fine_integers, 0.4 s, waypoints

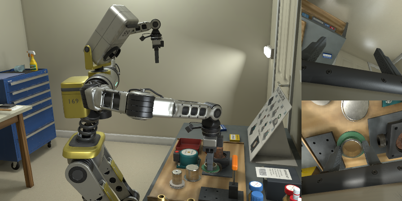R 490 -315 93, 0 0 -100, 27 96 0, 47. L 311 448 404, 0 0 -100, 0 100 0, 110. Base. Camera 287 -1325 615, -1 97 -25, 100 0 -4
48992,-31533,9258,-4328,-31111,46,4733,31127,44763,40421,27,-31415,8,11000,0,0,0

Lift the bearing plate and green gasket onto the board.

48984,-31488,4033,-4389,-31065,14,3715,31127,44790,40388,26,-31417,11,11000,-14,-5,-1
